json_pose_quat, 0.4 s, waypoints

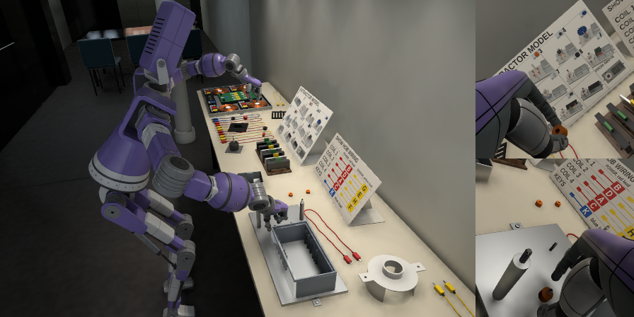R 453 -374 43, 1 3 -100, 83 56 2, 23, tips 16 19 124, 15 70 125, 7 43 73, -10 40 66. L 540 323 272, 0 0 -100, -99 15 0, 4, tips 16 -33 124, 17 -59 126, 6 -45 63, -10 -43 56. Base. Camera 198 -1318 883, 12 86 -49, 98 -17 -6
{"right": {"position": [0.453, -0.374, 0.043], "rotation": [0.005, -0.469, -0.883, -0.016], "gripper": 0.023, "thumb": [0.016, 0.019, 0.124], "index": [0.015, 0.070, 0.125], "middle": [0.007, 0.043, 0.073], "ring": [-0.010, 0.040, 0.066]}, "left": {"position": [0.540, 0.323, 0.272], "rotation": [0.001, 0.654, -0.757, -0.001], "gripper": 0.004, "thumb": [0.016, -0.033, 0.124], "index": [0.017, -0.059, 0.126], "middle": [0.006, -0.045, 0.063], "ring": [-0.010, -0.043, 0.056]}, "base": [0.000, 0.000, 0.000]}

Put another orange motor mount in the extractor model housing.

{"right": {"position": [0.486, -0.321, 0.082], "rotation": [0.002, -0.469, -0.883, -0.014], "gripper": 0.019, "thumb": [0.016, 0.022, 0.125], "index": [0.015, 0.071, 0.125], "middle": [0.007, 0.043, 0.075], "ring": [-0.010, 0.040, 0.065]}, "left": {"gripper": 0.000, "thumb": [0.019, -0.050, 0.118], "index": [0.019, -0.042, 0.120]}}
